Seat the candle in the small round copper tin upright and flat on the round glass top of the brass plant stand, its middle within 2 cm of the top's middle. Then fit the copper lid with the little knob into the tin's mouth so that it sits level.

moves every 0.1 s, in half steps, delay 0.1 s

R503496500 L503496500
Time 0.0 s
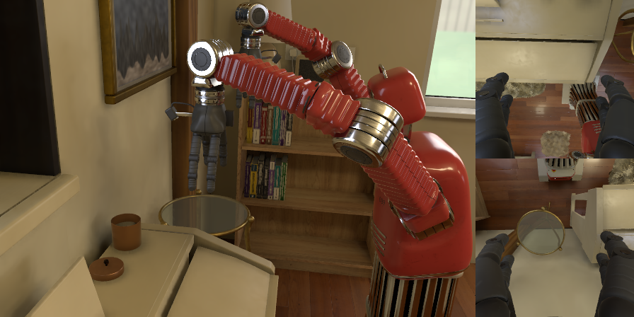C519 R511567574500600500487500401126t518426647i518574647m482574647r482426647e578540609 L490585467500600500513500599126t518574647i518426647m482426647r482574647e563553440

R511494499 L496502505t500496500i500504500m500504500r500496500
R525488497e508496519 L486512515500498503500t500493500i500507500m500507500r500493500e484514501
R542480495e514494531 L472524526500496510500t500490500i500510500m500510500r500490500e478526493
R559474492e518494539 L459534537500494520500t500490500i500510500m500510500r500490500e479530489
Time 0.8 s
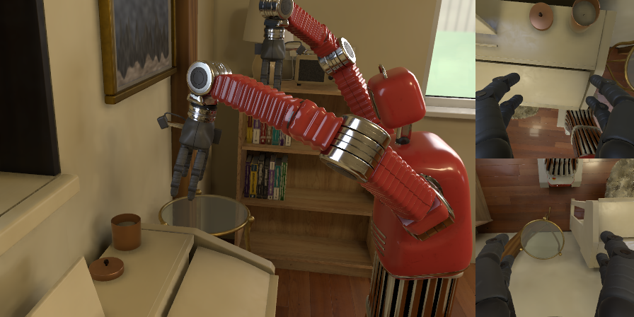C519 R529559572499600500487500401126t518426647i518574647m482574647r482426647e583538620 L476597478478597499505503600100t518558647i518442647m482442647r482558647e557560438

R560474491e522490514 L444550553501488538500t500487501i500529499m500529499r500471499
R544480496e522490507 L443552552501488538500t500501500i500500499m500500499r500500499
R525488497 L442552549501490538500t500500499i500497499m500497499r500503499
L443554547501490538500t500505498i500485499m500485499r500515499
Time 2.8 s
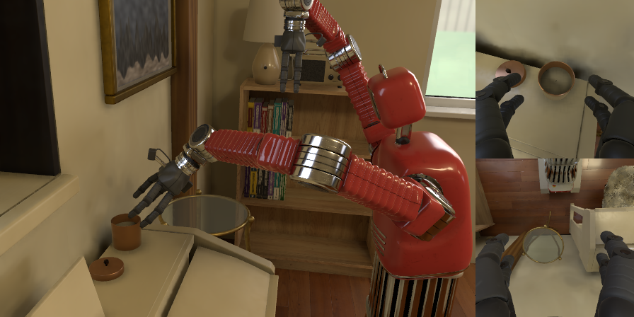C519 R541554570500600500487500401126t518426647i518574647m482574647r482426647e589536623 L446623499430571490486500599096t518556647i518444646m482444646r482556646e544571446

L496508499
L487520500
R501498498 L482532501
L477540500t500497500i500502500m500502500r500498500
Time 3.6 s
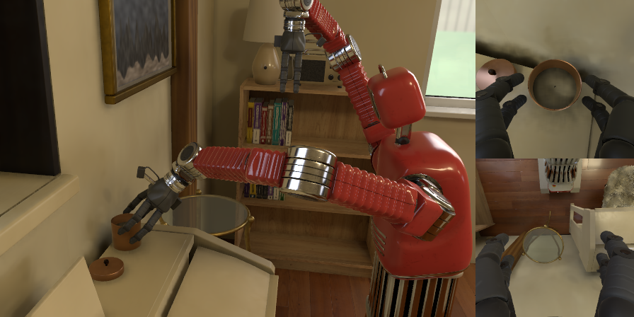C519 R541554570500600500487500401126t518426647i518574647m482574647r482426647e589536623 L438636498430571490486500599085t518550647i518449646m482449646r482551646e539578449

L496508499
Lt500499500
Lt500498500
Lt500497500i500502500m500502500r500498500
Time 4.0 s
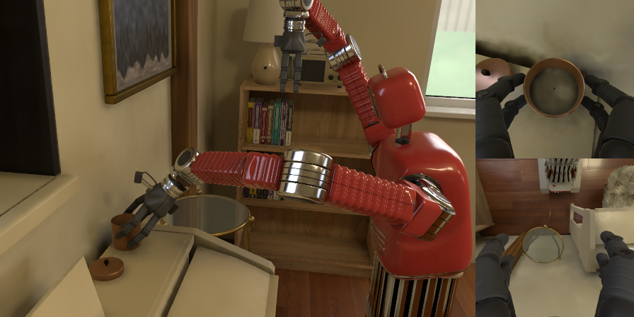C519 R541554570500600500487500401126t518426647i518574647m482574647r482426647e589536623 L437638498430571490486500599082t518550647i518451646m482451646r482549646e538580450

Lt500494500i500506500m500506500r500494500
Lt500491500i500509500m500509500r500491500
Lt500490500i500511500m500511500r500489500
Lt500491500i500511500m500511500r500489500
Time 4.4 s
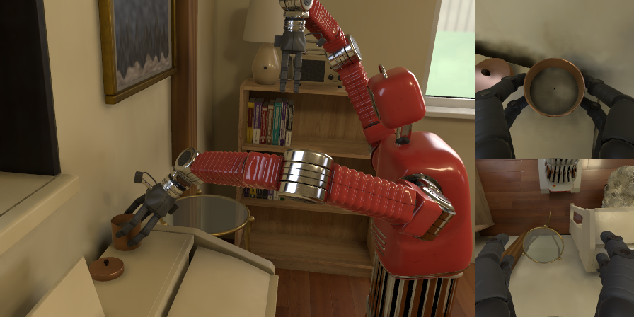C519 R541554570500600500487500401126t518426647i518574647m482574647r482426647e589536623 L437638498430571490486500599068t518542647i518458646m482458646r482542646e538580450

Lt500501500i500499500m500500501r500495500
Lt500497500i500505500m500505500r500496500
Lt500493499i500511499m500511499r500490499
Lt500489498i500517498m500517497r500485498
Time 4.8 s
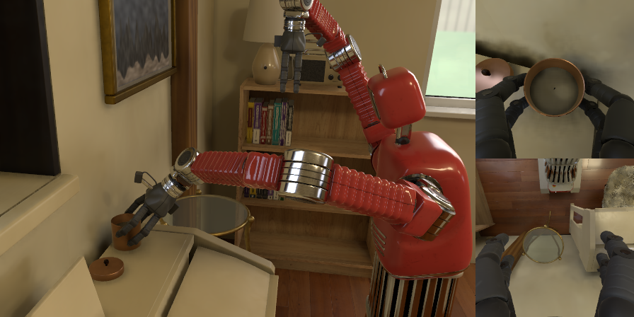C519 R541554570500600500488500401126t518426647i518574647m482574647r482426647e589536623 L437638498430571490486500599065t518540647i518459647m482460647r482539647e538580450

hold
Lm500515498
hold
hold
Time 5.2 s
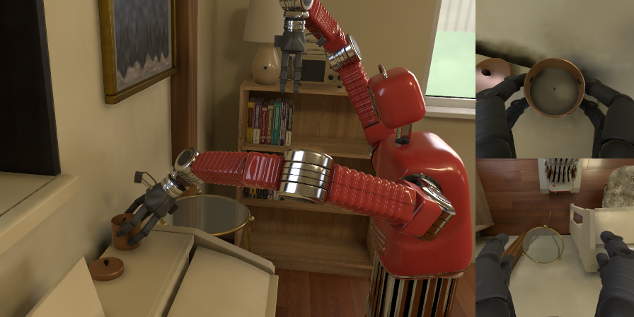C519 R541554570500600500487500401126t518426647i518574647m482574647r482426647e589536623 L437638498430571490486500599063t519539646i518460647m482461647r482538647e538580450

L507486500
L513470503
L524450505e516472492
L533436510502502501500e520462493
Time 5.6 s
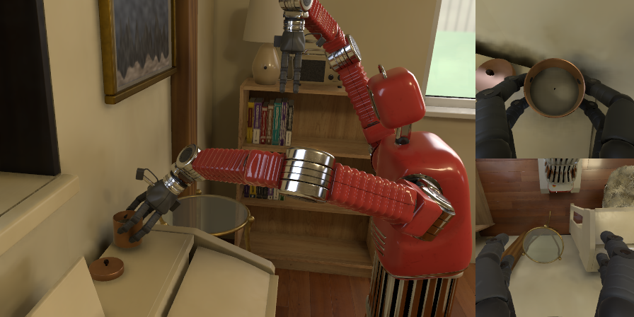C519 R541554570500600500487500401126t518426647i518574647m482574647r482426647e589536623 L439635499430571490486500599061t519538646i518461647m482462647r482538647e539578450

L539434522500504500500e519466495
L540442536500508500500e514472501
L539456555500512500500e508478509
L539470570500516500500e503480520
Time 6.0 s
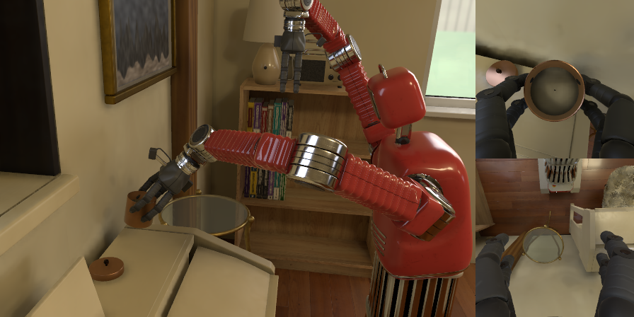C519 R541554570500600500487500401126t518426647i518574647m482574647r482426647e589536623 L446623505430571494491500600061t519538646i518461647m482462647r482538647e543571449

L537484584500518500500e497484530
L536492594500520500500
L538496602500522500500
L538494602500524500500
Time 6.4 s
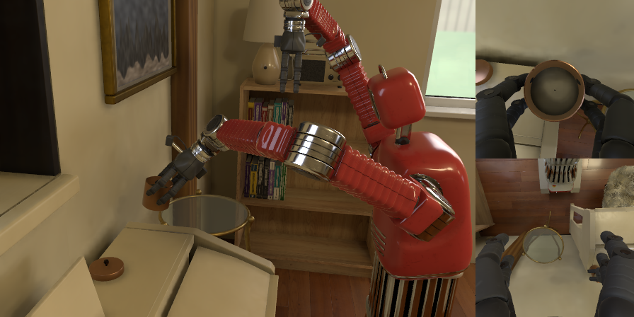C519 R541554570500600500487500401126t518426647i518574647m482574647r482426647e589536623 L454621524430571503505500600061t519538646i518461647m482462647r482538647e543568454

L541496605500524500500
L539496603502524501500e491492551
L536496601502522501500
L538496602500524500500
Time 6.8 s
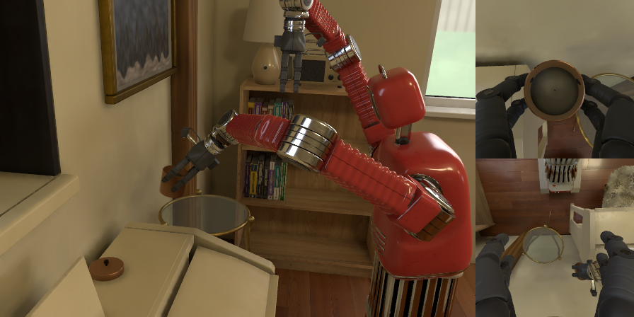C519 R541554570500600500487500401126t518426647i518574647m482574647r482426647e589536623 L461621547431571516522500598061t519538646i518461647m482462647r482538647e540567464

L538504602500524500500
L538512602502524501500
L538520602502524501500e489512560
L535524595500522500500e492512560
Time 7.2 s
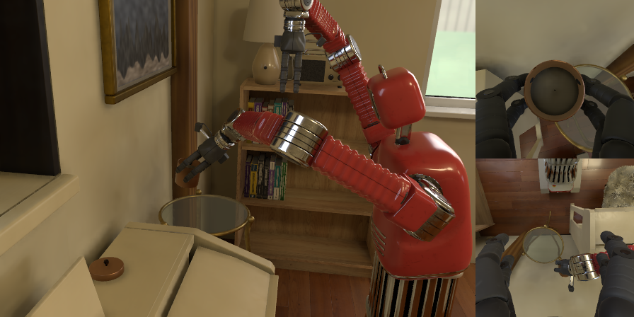C519 R541554570500600500487500401126t518426647i518574647m482574647r482426647e589536623 L469623570435571527539500592061t519538646i518461647m482462647r482538647e537568476

L535536590500522500500
L533546586502522501500
L528556575502520501500
L526562568500518500500
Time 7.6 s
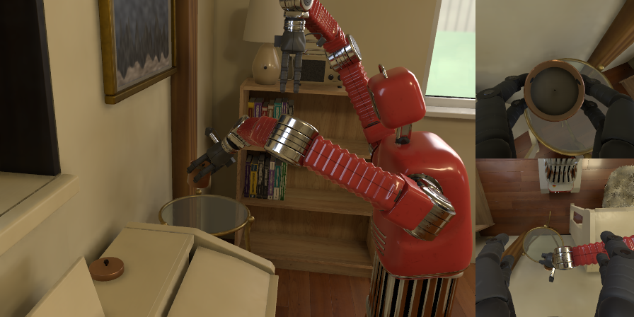C519 R541554570500600500487500401126t518426647i518574647m482574647r482426647e589536623 L476633589440571537553500585061t519538646i518461647m482462647r482538647e535573489

L523562558500514500500
L517554543502508501500
L512542524502504501500
L507532510e498514516
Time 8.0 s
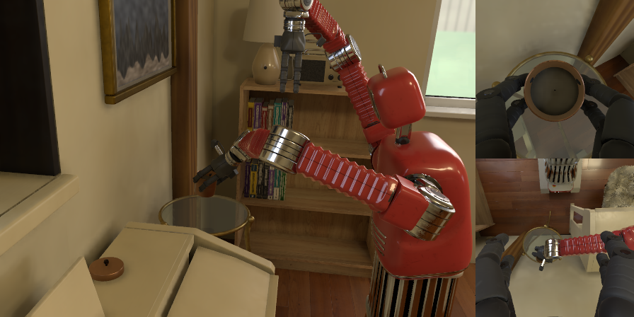C519 R541554570500600500487500401126t518426647i518574647m482574647r482426647e589536623 L479646601444571542560500580061t519538646i518461647m482462647r482538647e533581498

L503514502
hold
hold
hold
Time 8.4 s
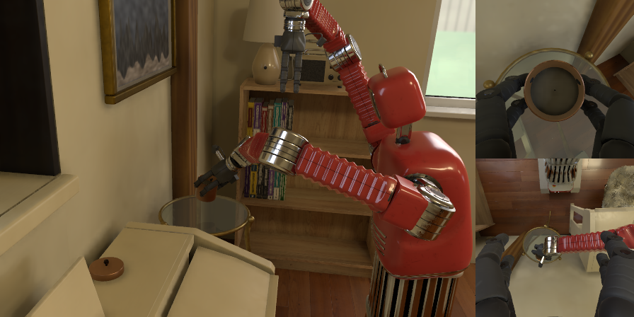C519 R541554570500600500488500401126t518426647i518574647m482574647r482426647e589536623 L480650602444571543560500580061t519538646i518461647m482462647r482538647e532583500

L500508500496500495500
L497524500492500491500
L494538501488500486500
L494544501485500483500
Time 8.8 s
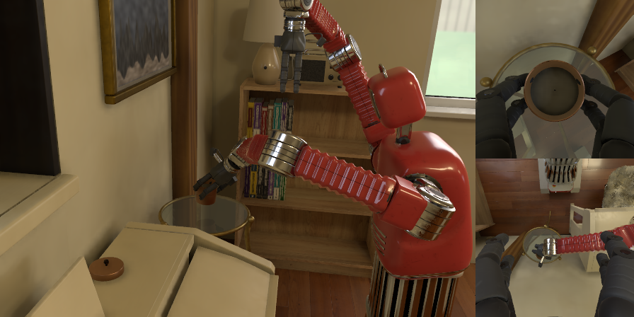C519 R541554570500600500487500401126t518426647i518574647m482574647r482426647e589536623 L479654601447575540560500580061t519538646i518461647m482462647r482538647e532585502

L497538500489500489500
L500528500
L501518498500500500500
L503514500t500494499i500510498m500511498r500489498
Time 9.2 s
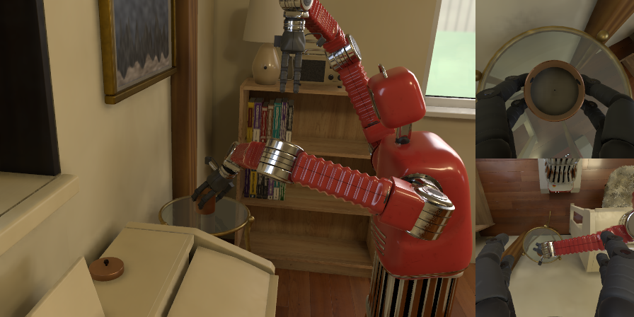C519 R541554570500600500487500401126t518426647i518574647m482574647r482426647e589536623 L478663602453581535560501580061t519538646i518461647m482462647r482538647e532591506

Lt500498500i500504500m500504500r500496500
Lt500501500i500499500m500499500r500501500
L501502498
Li500499500m500499500r500501500
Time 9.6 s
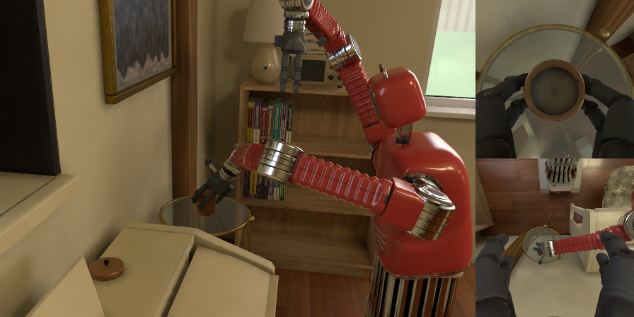C519 R541554570500600500488500401126t518426647i518574647m482574647r482426647e589536623 L478664602453581535561501580064t519540646i518460647m482461647r482539647e531592506

Lt500501500m500499500r500501500
Lt500503500i500497500m500497500r500503500
Lt500507500i500493500m500494500r500507500
Lt500508500i500493500m500493500r500508500
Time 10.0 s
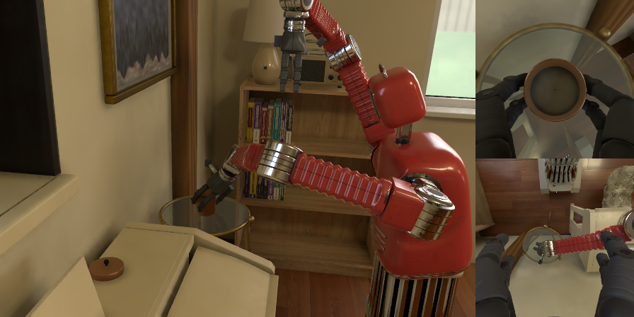C519 R541554570500600500487500401126t518426647i518574647m482574647r482426647e589536623 L478664601453581535560501580068t519542646i518458647m482459647r482541646e531593506

Lt500505500
Lm500497500r500503500
hold
hold
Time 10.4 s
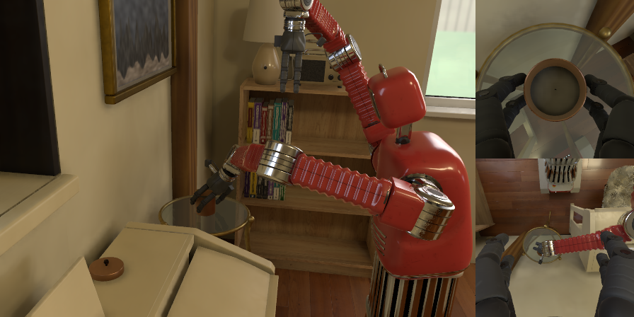C519 R541554570500600500487500401126t518426647i518574647m482574647r482426647e589536623 L478664601453581535560501580080t519548646i518452647m482453647r482548647e531593506

hold
L508486496t500503500i500497500m500496500r500503500
L516472489t500506500i500493500m500493500r500506500
L525454481t500507500i500492500m500492500r500507500
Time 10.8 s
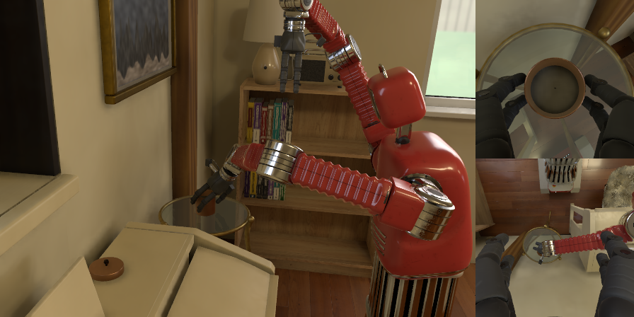C519 R541554570500600500487500401126t518426647i518574647m482574647r482426647e589536623 L479663601453581535561501580083t519550646i518451647m482451647r482549647e531592506

L532442474
L532426464500498500500r500503500
L531414453498496499500e513436450
L514410443500494497500e515440444
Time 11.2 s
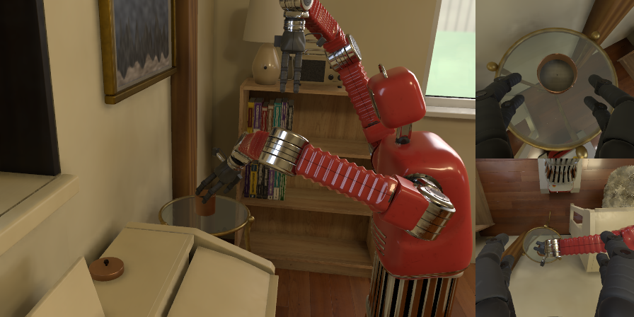C519 R541554570500600500487500401126t518426647i518574647m482574647r482426647e589536623 L485650594452581535560501580095t519556646i518444647m482444647r482555647e532583498

L496414434500492497500
L480428427498490499500
L471436420500490500500
L468454410500488500500
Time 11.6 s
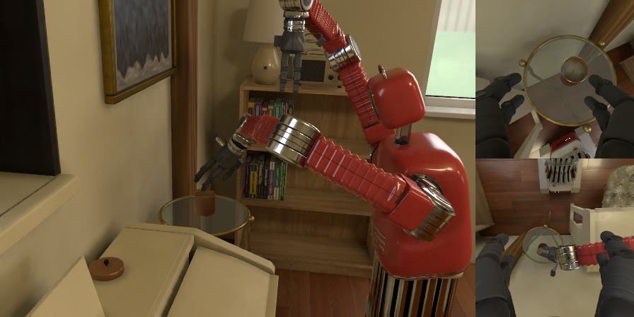C519 R541554570500600500487500401126t518426647i518574647m482574647r482426647e589536623 L484633580451581532555500584096t519556646i518444647m482444647r482556647e535572485

L464466402500488500500
L462478398498488499500e512492429
L461484397498486499500
L460488394500486500500
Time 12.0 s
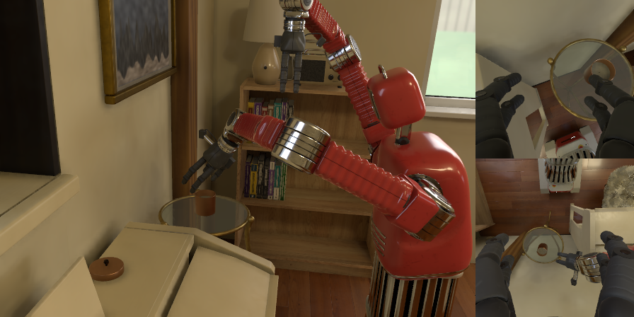C519 R541554570500600500488500401126t518426647i518574647m482574647r482426647e589536623 L476627558448581527547500588096t519556646i518444647m482444647r482556647e538569469

L464496396500488500500
L462498392498488499500
L462496398498488499500e517510442
L462496398500486500500e519508446
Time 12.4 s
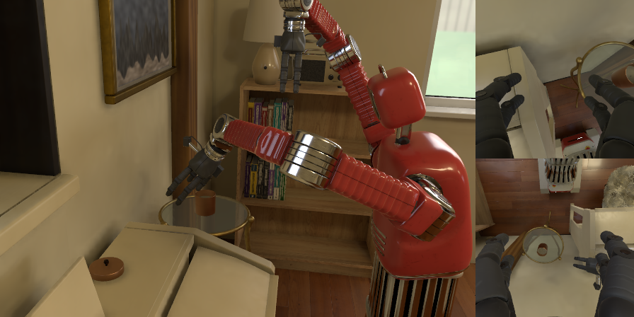C519 R541554570500600500487500401126t518426647i518574647m482574647r482426647e589536623 L467626535447582522539500592096t519556646i518444647m482444647r482556647e541572453

L461496397500486500500e517514448
L460496394500488500500e518514451
L460496394500488500500e518516453
L460494394500486500500
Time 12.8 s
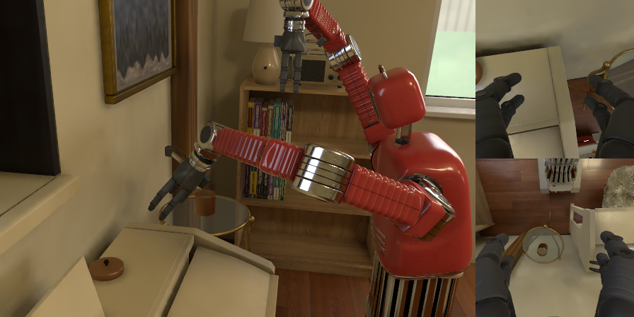C519 R541554570500600500488500401126t518426647i518574647m482574647r482426647e589536623 L459626513445582518530500595096t519556646i518444647m482444647r482556647e545574442

L462498395498486499500
L462498398498488499500
L462496398499488502500
L461498397499488502500e511514476
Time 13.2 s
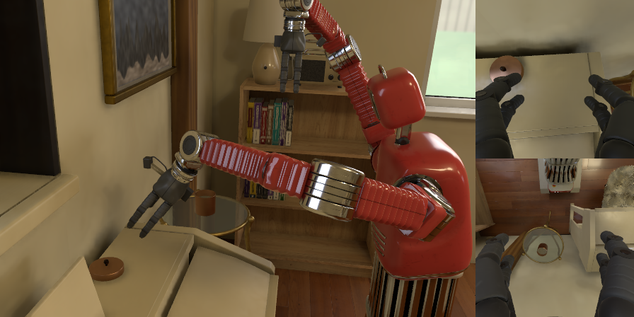C519 R541554570500600500487500401126t518426647i518574647m482574647r482426647e589536623 L450626490444582512520500598096t519556646i518444647m482444647r482556647e548579434

L460502401500490500500e505514484
L459508413500492500500e499518492
L463518434500494500500
L468524460
